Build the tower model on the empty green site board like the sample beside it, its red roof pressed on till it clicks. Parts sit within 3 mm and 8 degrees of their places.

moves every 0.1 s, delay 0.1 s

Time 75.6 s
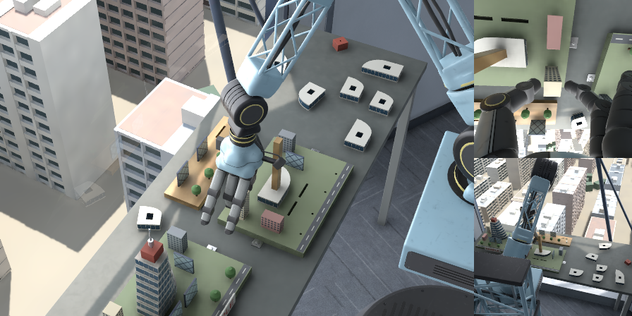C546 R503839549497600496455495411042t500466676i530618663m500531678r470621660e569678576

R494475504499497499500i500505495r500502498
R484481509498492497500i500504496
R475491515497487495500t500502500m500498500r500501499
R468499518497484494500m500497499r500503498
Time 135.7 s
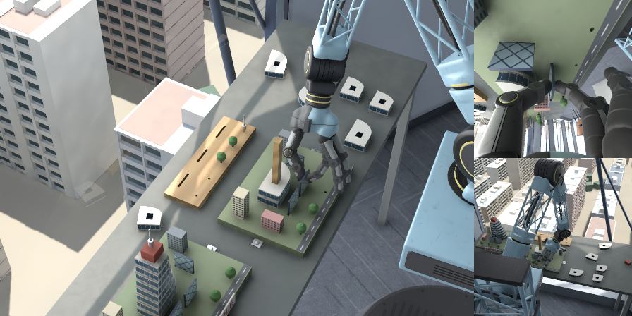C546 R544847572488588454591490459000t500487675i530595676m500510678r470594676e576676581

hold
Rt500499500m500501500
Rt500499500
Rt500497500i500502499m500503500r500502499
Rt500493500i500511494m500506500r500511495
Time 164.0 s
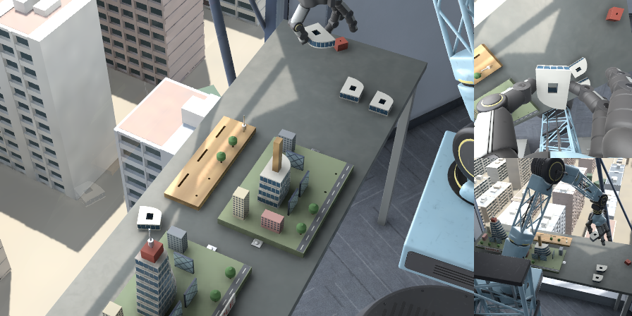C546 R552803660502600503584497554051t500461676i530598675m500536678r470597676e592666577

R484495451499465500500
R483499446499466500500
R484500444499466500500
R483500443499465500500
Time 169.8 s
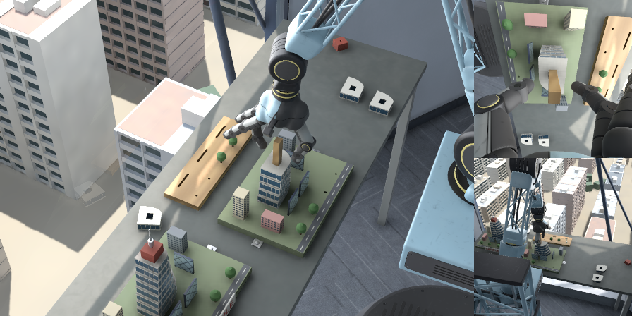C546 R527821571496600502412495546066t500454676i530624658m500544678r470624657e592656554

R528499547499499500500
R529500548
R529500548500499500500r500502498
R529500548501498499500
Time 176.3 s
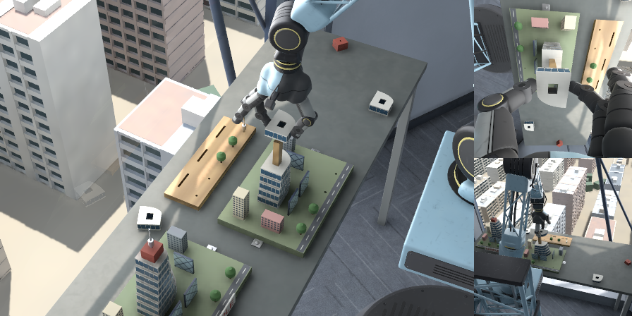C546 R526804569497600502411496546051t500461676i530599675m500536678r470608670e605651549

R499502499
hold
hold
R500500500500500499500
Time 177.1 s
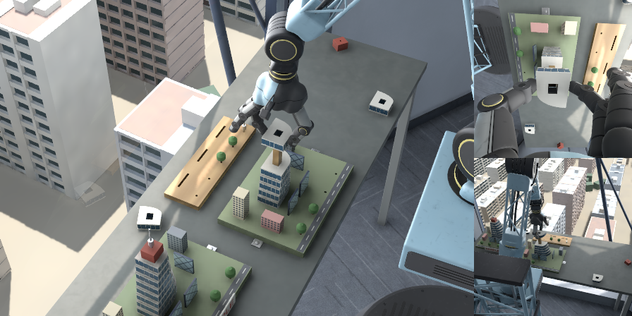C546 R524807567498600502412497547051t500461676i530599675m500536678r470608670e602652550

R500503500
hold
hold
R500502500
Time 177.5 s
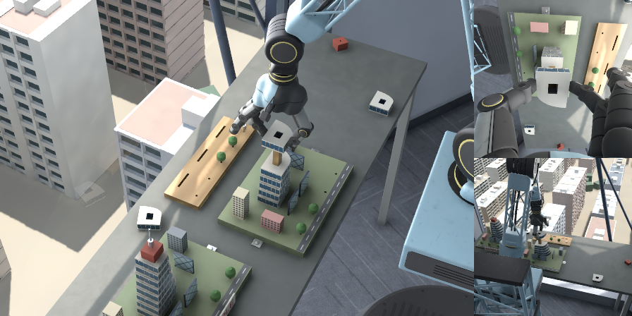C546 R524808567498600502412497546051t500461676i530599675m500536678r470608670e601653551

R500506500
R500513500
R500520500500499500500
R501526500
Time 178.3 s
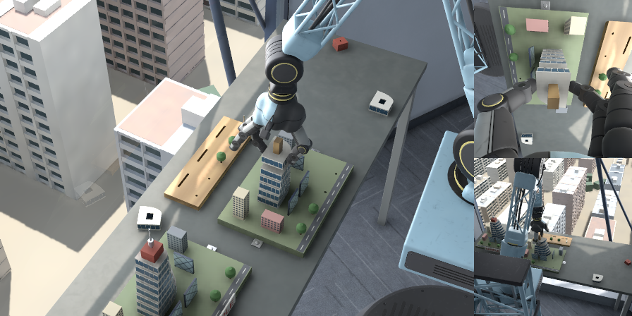C546 R524823567498600502411497546051t500461676i530599675m500536678r470608670e592658558

R500509500500500500500t500499500m500501500
hold
Rt500499500
Rt500499500m500501500
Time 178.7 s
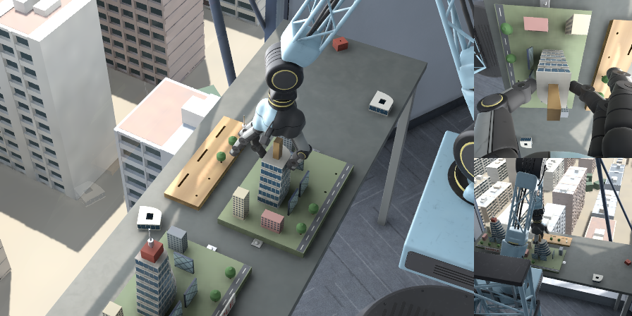C546 R524826567498600502411497546054t500460676i530599675m500538678r470608670e588660560

Rt500497500m500503500
Rt500493500i500508495m500507500r500506496
Rt500494500i500515491m500506500r500511492
Rt500496500i500515490m500504500
Ri500513490r500509492
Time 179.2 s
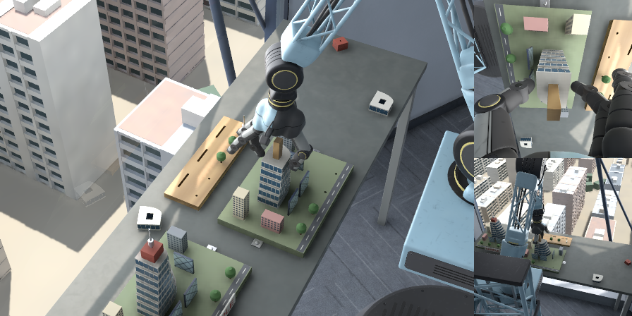C546 R524826567498600502411497546066t500455676i530610669m500543678r470614666e588660560

R500495500i500510492r500508493
R501488500i500510492r500505496
R502476502
R506469507r500505496e529487491
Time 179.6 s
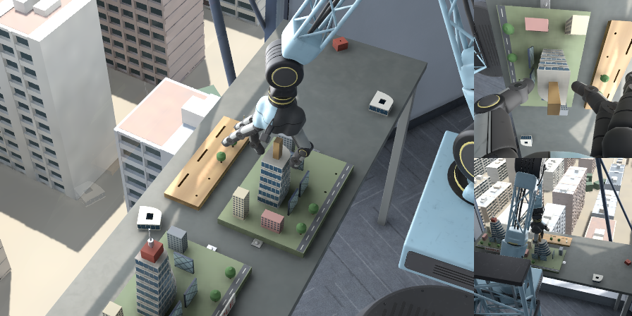C546 R525823567498600502411497546067t500454676i530622659m500544678r470620661e589659559

R516474517r500504497
R526486528t500498500m500502500
R533495536
R537499540
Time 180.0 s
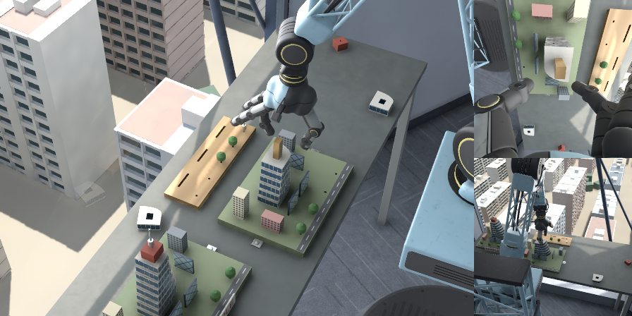C546 R532814575498600502411497546068t500453676i530624658m500545678r470624658e601654556

R539500542
R538500542500500500500
R538499541
R539499541
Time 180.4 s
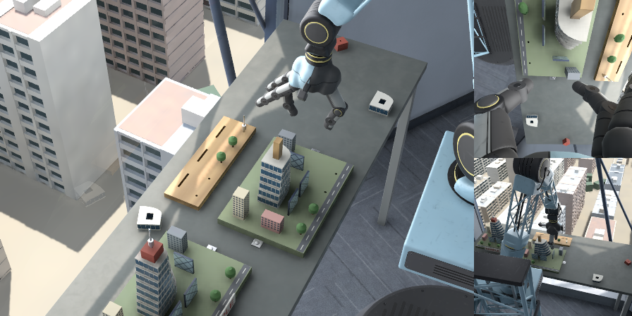C546 R547814592497600502411497545070t500452676i530624658m500546678r470624657e610653558

R539500541500500500500
R538500541e521502513
R538500541
R538500542
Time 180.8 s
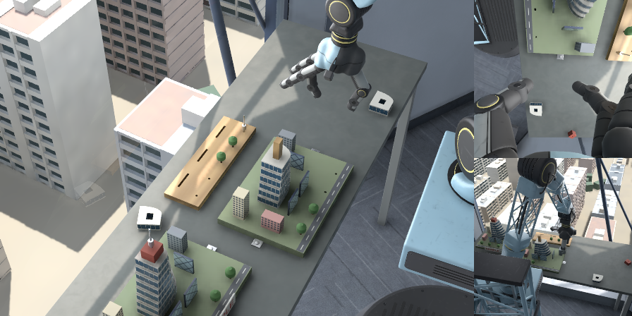C546 R563814609497600501411497545070t500452676i530624658m500546678r470624657e618653562

R538505541
R538512541
R538527541501501500500
R538541541
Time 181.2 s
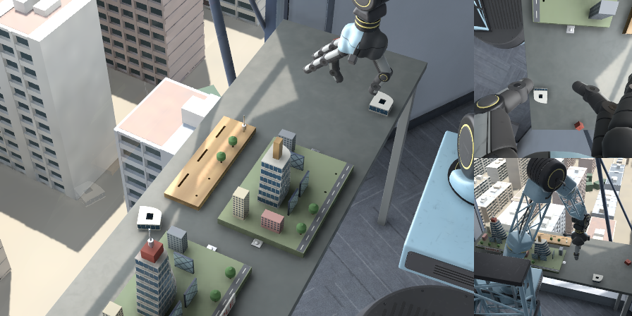C546 R578817626497600501411497545070t500452676i530624658m500546678r470624657e625656570

R538552541
R538555541
R537554539
R533549535
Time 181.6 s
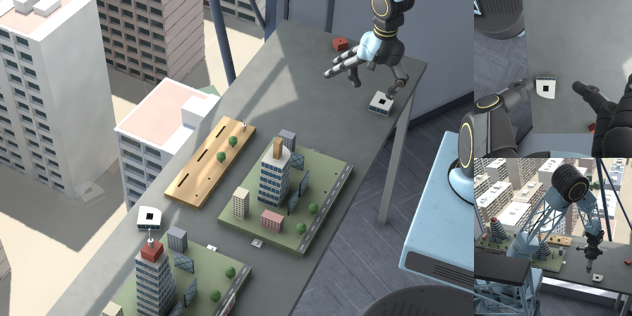C546 R594838643497600501411497546070t500452676i530624657m500546678r470625657e629667591

R523535525
R513520514501500500500
R505507505
R501502501
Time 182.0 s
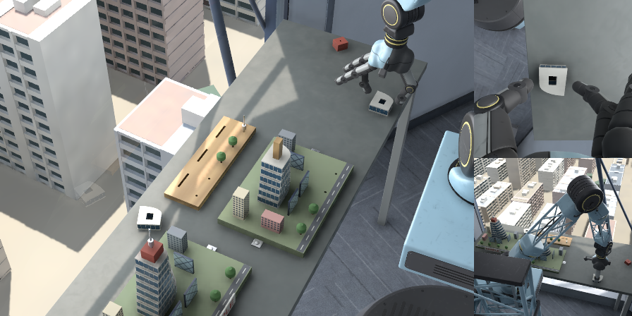C546 R602850652496600501411496546070t500452676i530624657m500546678r470624657e633679606

hold
hold
hold
hold
R499500500
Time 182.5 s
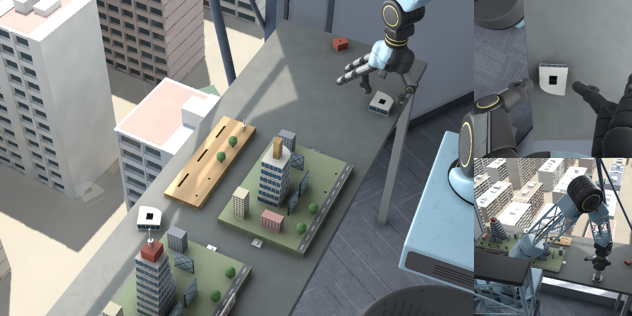C546 R602851652497600502411496546070t500452676i530624657m500546678r470624657e633679606

R498501500500499500500
R499506500
R500511500
R500516500
R500517500t500502500m500498500
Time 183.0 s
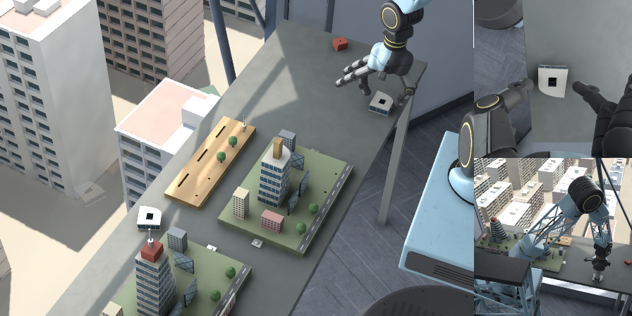C546 R602853652497600501411496545070t500452676i530624657m500546678r470624657e632681607

R500514500t500505500m500495500
R500508500t500509500m500492500
Rt500511500m500489500
Rt500504500m500498500
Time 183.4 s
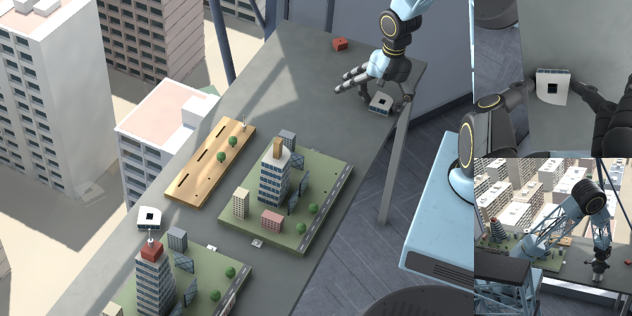C546 R602858652497600501411496545063t500456676i530624657m500541678r470624657e630684611

Rt500504499i500498501m500495499r500498502
Rt500506498i500495504m500491498r500493506
R499500500t500508498i500493506m500488497r500493506
R497495497i500492506m500489498r500492506
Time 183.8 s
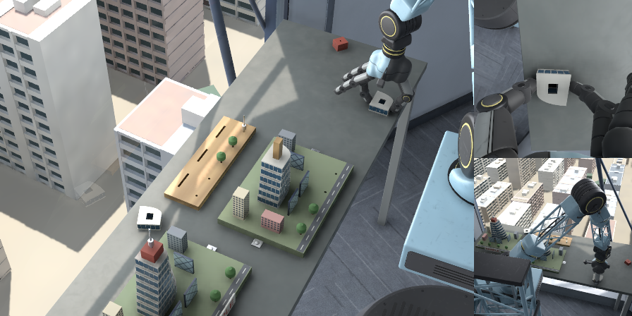C546 R602858652497600502411496545053t500461676i530622659m500537678r470622659e630684611

R492488491t500508499i500492506m500488498r500492506
R481472479i500492506r500492506e495477476
R471457468i500492505r500492505
R464446461i500492505r500492505
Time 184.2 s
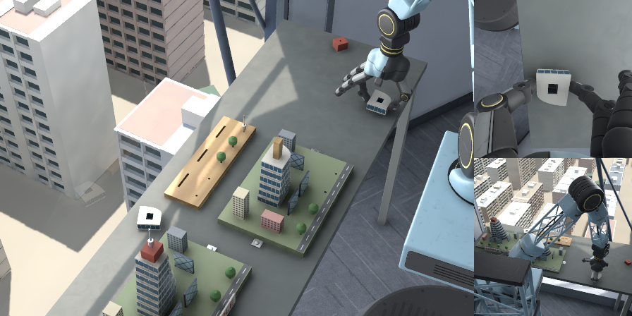C546 R598853648497600502411496545051t500461676i530613666m500536678r470613667e628680607

R461442458i500492505r500492505
R460442458i500492505r500492505
R460442458i500492504r500493504
R460442457
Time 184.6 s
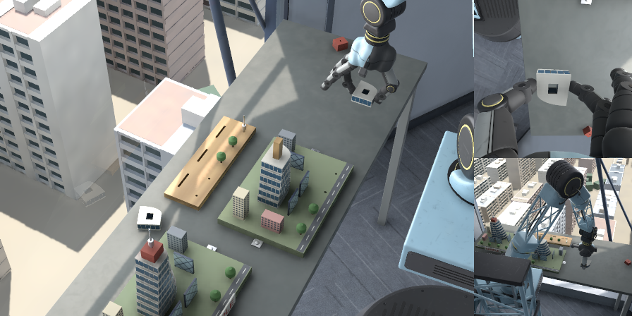C546 R584831632497600503411496545051t500462676i530603673m500536678r470603673e624663584

R460443457
R460447457499501501500i500497501r500498501
R460455457
R460471457
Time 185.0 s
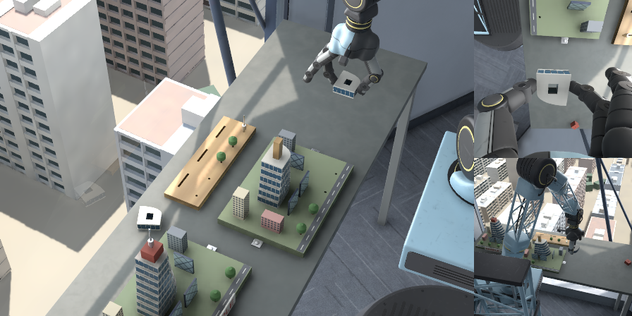C546 R566806612497600503411495546051t500462676i530596676m500536678r470598675e622650553

R459486458
R459497458e491499495
R460500458
R461500457
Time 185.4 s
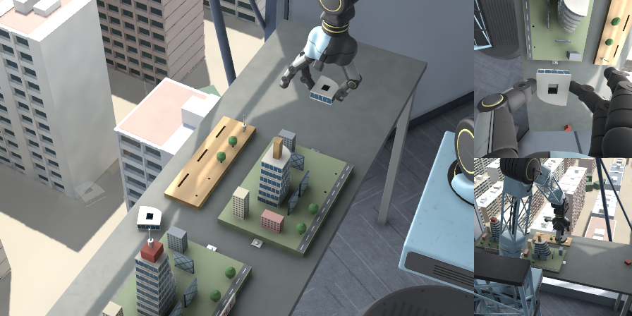C546 R550800595497600503411496546051t500462676i530595676m500536678r470598676e618649547

R460500457
R460500457
R462501459
R467506464
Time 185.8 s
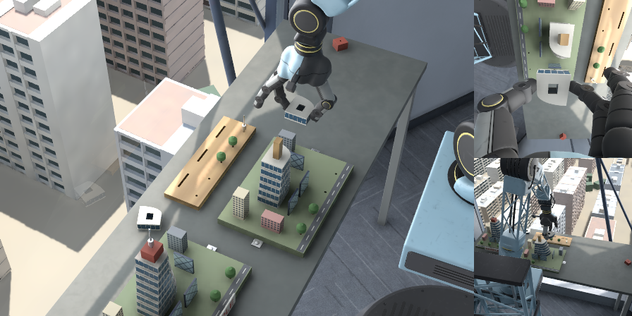C546 R536801579497600502411496546051t500462676i530595676m500536678r470598676e613649547

R474512471
R484513483
R493511493
R499506499
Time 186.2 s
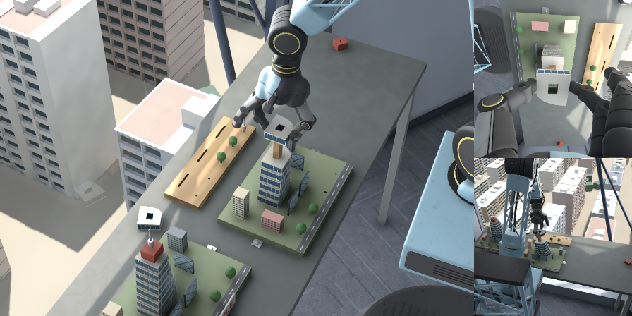C546 R525804567497600502411496546051t500462676i530595676m500536678r470598676e605652550

hold
R500500500
hold
hold
R500501499500499499500
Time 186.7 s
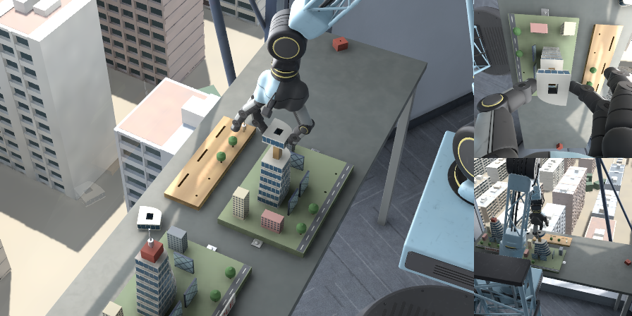C546 R524806567496600502411496546051t500462676i530595676m500536678r470598676e604652551

R500502499
R500504499
R500505500
R501505500
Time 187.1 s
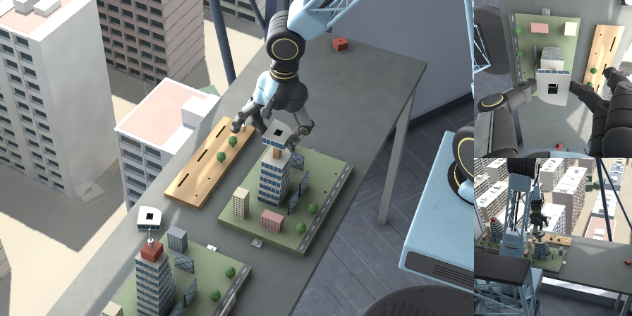C546 R524807567497600502411496545051t500462676i530595676m500536678r470598676e603652552

R500503500
hold
R500500500
hold
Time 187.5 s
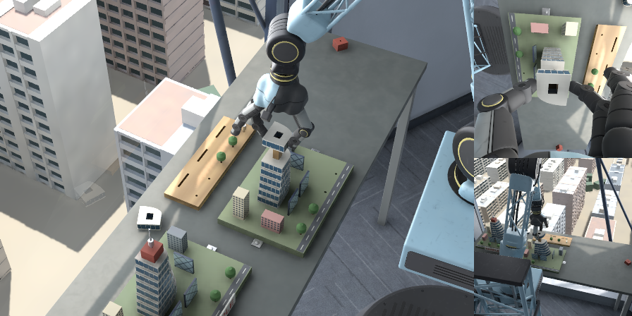C546 R524808567497600502411497545051t500462676i530595676m500536678r470598676e602653553

hold
R500502500
R500506500
R500514500e492506511
R501521500e487508515
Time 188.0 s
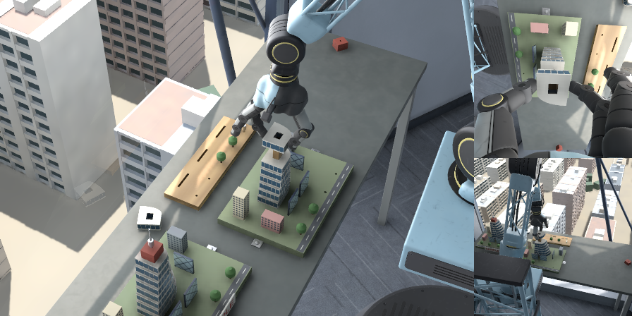C546 R524810567497600502411496545051t500462676i530595676m500536678r470598676e601654554

R501525500e483510515
R500524500t500506499m500491498r500499500e483509512
R500517500501500500500t500502500m500497500e487507508
R500509500t500499500m500501500r500501500e493504504
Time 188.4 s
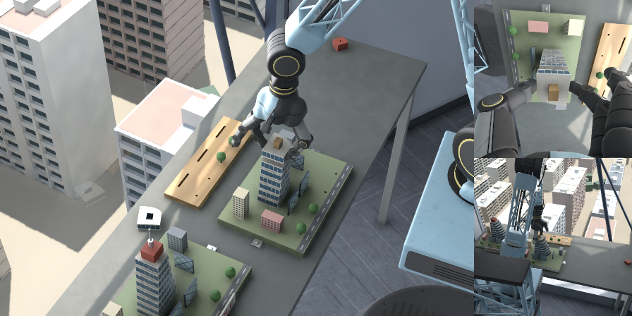C546 R524818567497600502411497545051t500462676i530595676m500536678r470597676e596657559

R500503500r500501500e497501500
Rt500499500m500501500
Rt500499500
Rt500497500m500503500
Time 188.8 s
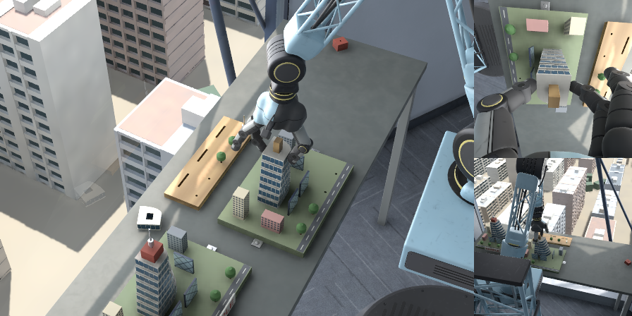C546 R525821567497600502411496545055t500460676i530595676m500538678r470598676e594658560

Rt500493500i500510495m500507500r500509495
Rt500494500i500519489m500506500r500515491
Ri500520488r500519487
R500499500i500518488m500501500r500517488
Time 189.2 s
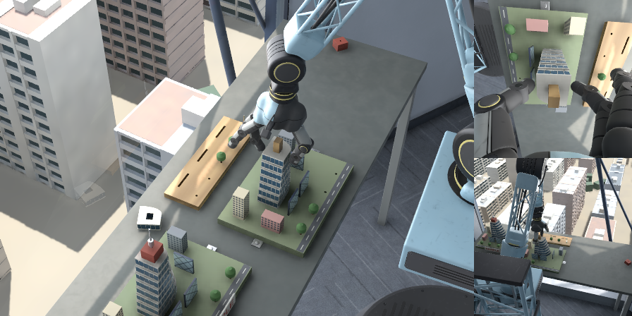C546 R525821567497600502411496545065t500455676i530608669m500543678r470608670e594658560

R500493500i500511492r500512490
R500487500500499500500i500508494r500507494
R500480500500496500500r500503497
R500479500499490500500r500503497
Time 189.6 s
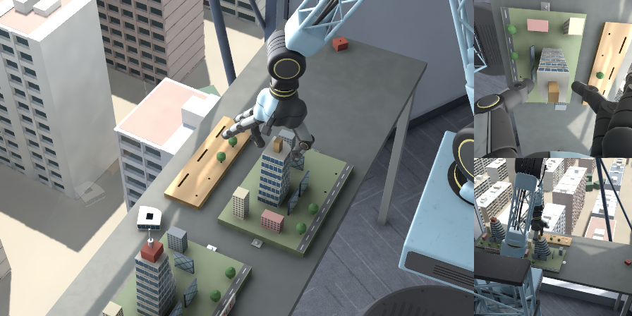C546 R525818567497600502410496544067t500454676i530623659m500544678r470620661e596657559

R500485501498481500500i500501499
R500494501498473500500t500498500m500502500
R500500501498468500500r500503497
R500501500498466500500r500503497
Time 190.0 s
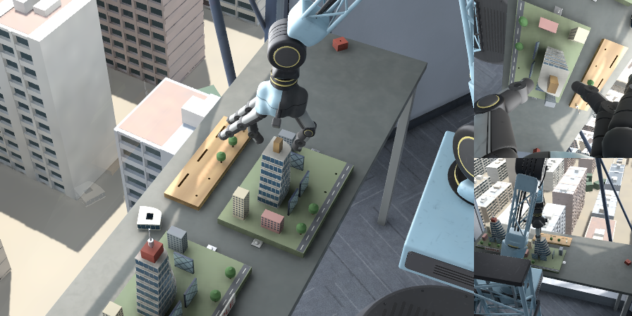C546 R524812567497600500401497516068t500453676i530624657m500545678r470619662e601655559

R500500501497465500500r500503497e508508525
R499500501497465500500r500503497
R499500502498465500500
R500500500498465499500r500505496
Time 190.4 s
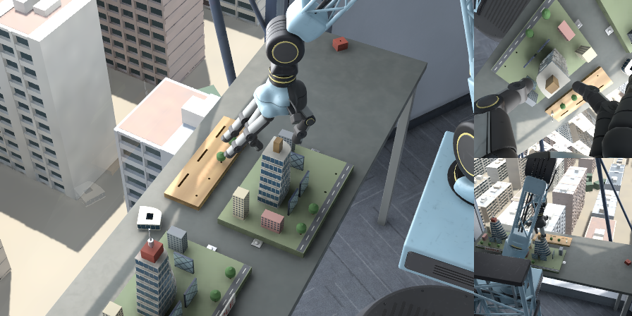C546 R524813567498600495406497467070t500452676i530625657m500545678r470616664e604658568

R500500500498465499500e503511527
R499500501498466499500
R499500501499466499500r500505496
R499500500499465498500r500505496
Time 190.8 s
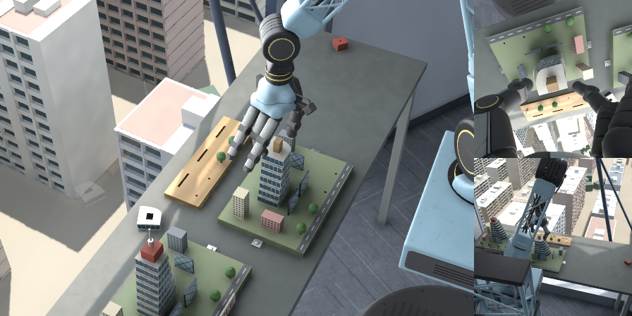C546 R524812567502600493432496426070t500452676i530625657m500545678r470621661e605662578

R499500499499465498500
R496500499499466498500e496516523
R485500496500466498500
R471501492500465498500r500502498
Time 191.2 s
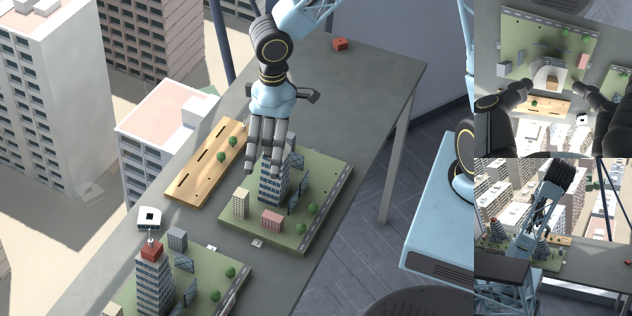C546 R523812567508600495476497403070t500452676i530625657m500546678r470623659e604668586

R457501488500465498500
R449501485500466498500
R444500484501466498500
R443501483501465498500r500503497e448534507
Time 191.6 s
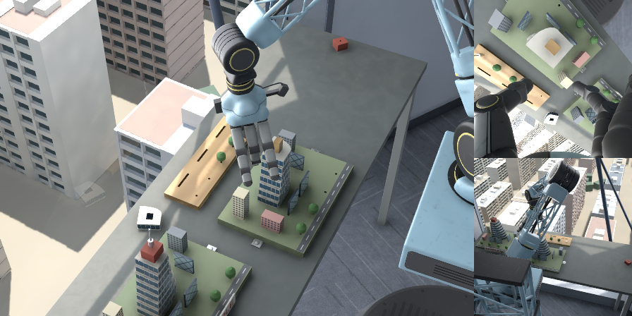C546 R506812562513599500525496403070t500452676i530625657m500546678r470623659e590678595

R443505483501465499500e448536503
R444512483501466499500e448538499
R444528483502466500500e445543495
R444543483502465500500
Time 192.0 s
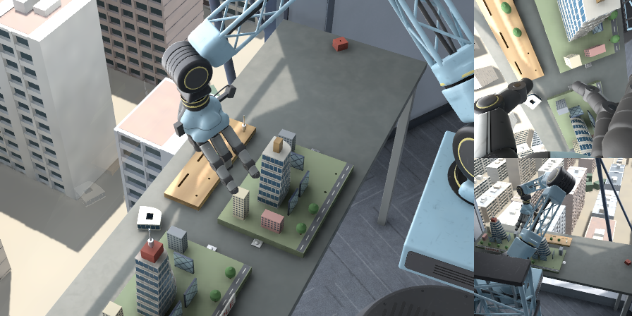C546 R483815556514599507568496427070t500452676i530625657m500546678r470622659e569694596

R444554484502465500500
R445557484502465501500
R447557484502467501500e452553483
R452552485502469502500e460549483
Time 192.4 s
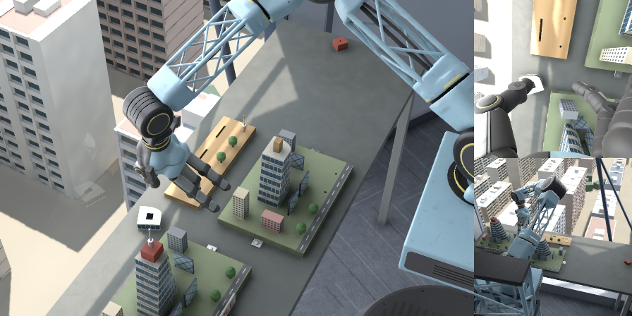C546 R460837549510598515595496468070t500452676i530625657m500546678r470622659e545715591

R465538490502478502500
R480521494501487502500
R492507498500495502500
hold
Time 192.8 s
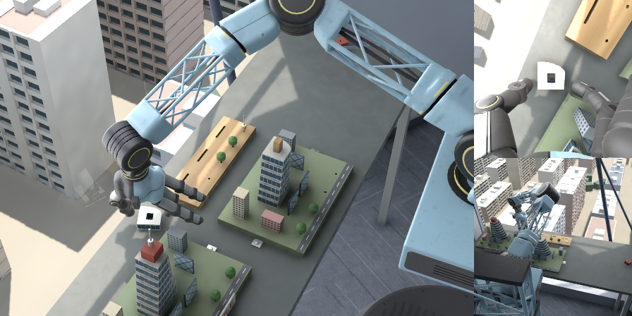C546 R447850545505598519600496495070t500452676i530625657m500546678r470622659e533731585

hold
hold
R501500501501501501500
R501502501
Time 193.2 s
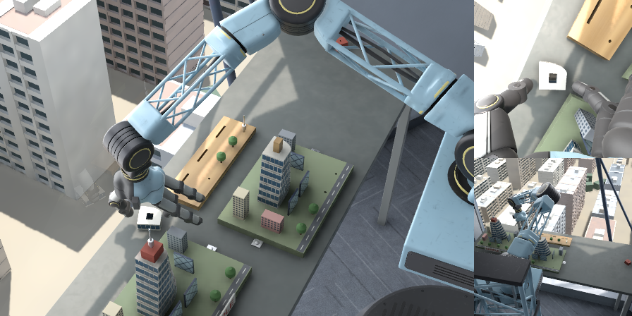C546 R447850545504598519600497495070t500452676i530625657m500546678r470622659e533731585

R501506501
R500510500500501500500
R500515500
R500516500t500502500m500498500r500502498
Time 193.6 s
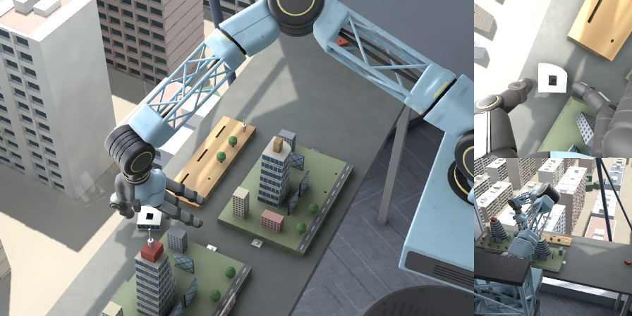C546 R447853545503598519600498494070t500452676i530625657m500546678r470622659e532731585

R501514500t500505500m500495500
R500508500t500509500m500491500e499507502
Rt500511500m500489500r500503497
Rt500504500m500498500
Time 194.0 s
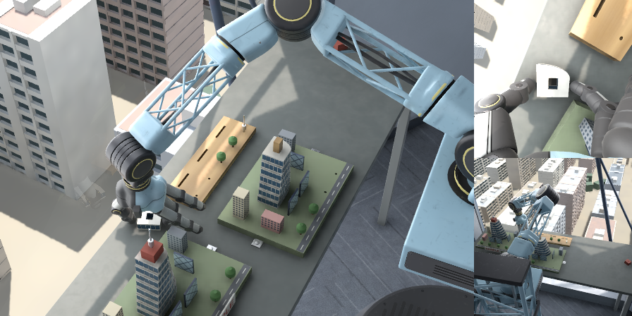C546 R447858545503598520600498494059t500457676i530625657m500540678r470621660e531734585

Rt500504499i500498502m500495499r500502498
Rt500506499i500494505m500491498r500499501
R501500500t500508498i500493506m500488497r500495504
R501496500i500492506r500493506
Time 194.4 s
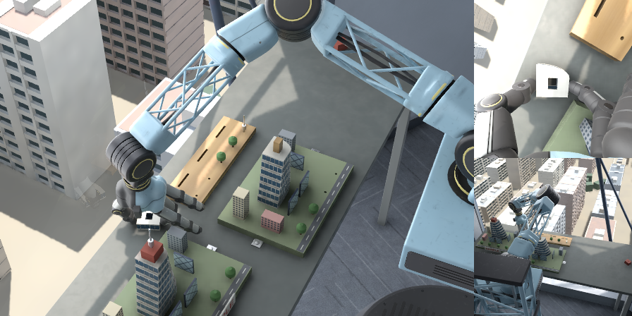C546 R447858545503598519600498494052t500460676i530621660m500535678r470619662e531735585

R501490500t500509498i500492506m500489498r500492506
R501474501i500492506r500493505
R503460501i500492505e511477503
R512449504500502500500t500508499i500492505r500499501e519467507
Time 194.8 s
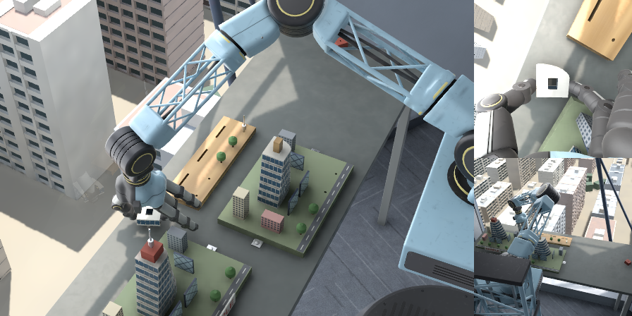C546 R447851546503598520600498494051t500461675i530612667m500535678r470608670e532732585

R524447506500504500500i500492505e527460511
R538444510500506500500i500492505e537453514
R548444512500508499500i500493504e544451516
R552444514499509499500
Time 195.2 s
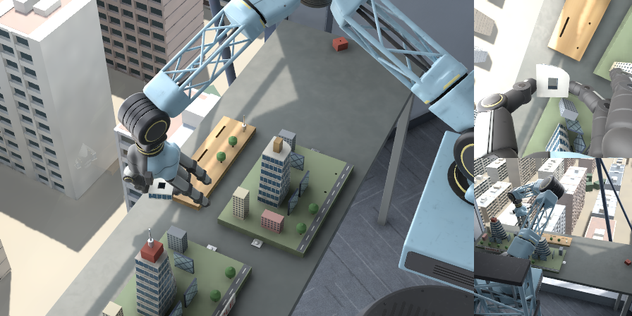C546 R459830548503598520599499488051t500461676i530602673m500536678r470608670e543716589

R553445514499509499500
R553446514499509499500
R554448514500509498500i500498501e557455504
R554456514500508498500e556462503
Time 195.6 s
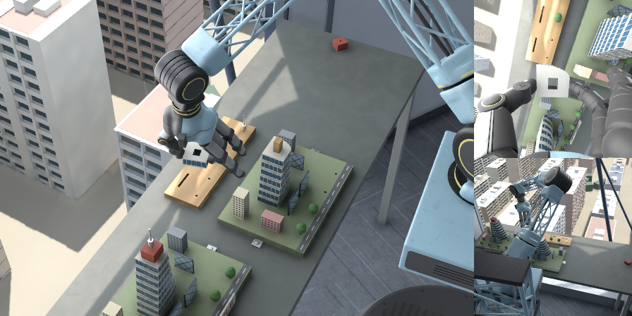C546 R480808554505598518597499476051t500461676i530599675m500536678r470608670e565694594

R554468514500508498500e554467502
R553482514499509499500
R553494514499509499500
R553502514499509499500
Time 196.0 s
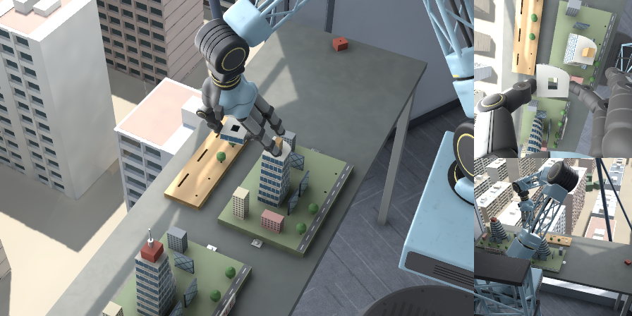C546 R502796560508598517594499465051t500461676i530598676m500536678r470608670e587680594

R551507513500508498500
R542515511500507499500e527493502
R531522508499505499500
R517520505499503499500
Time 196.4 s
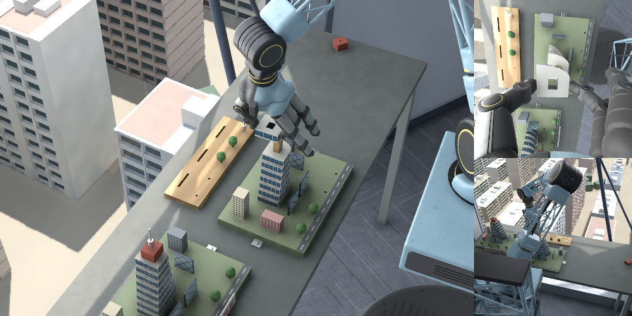C546 R521801564510598516589499455051t500461676i530597676m500536678r470608670e603673593

R507513502
hold
R500502500
hold
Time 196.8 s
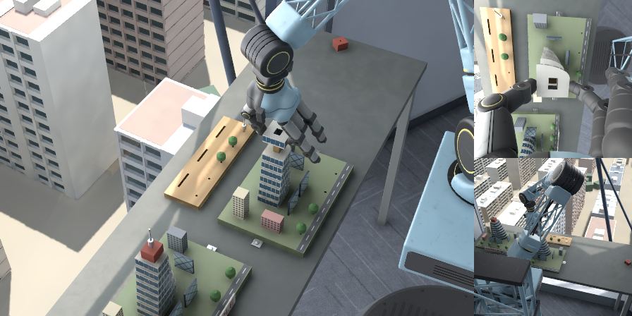C546 R524805565511598516589498454051t500461676i530597676m500536678r470608670e604674595

hold
R500501500501500499500
R500502500502500499500
R500504500
